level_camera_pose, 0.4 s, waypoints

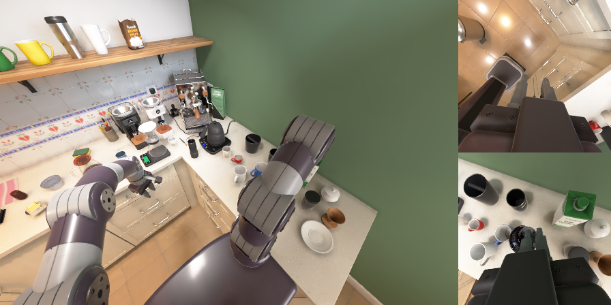R 337 586 524, 17 82 54, 96 -1 -28, 10. L -390 674 379, -4 100 6, 28 -4 96, 30. Base. Head -40 46. Camera 853, 0 72 69, 100 0 0
R584647381517582554596499472010 L402669345496600506528496596030 B500500500 E500500

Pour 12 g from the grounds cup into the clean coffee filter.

R584647381517583554596499471000 L403669345 B404481507
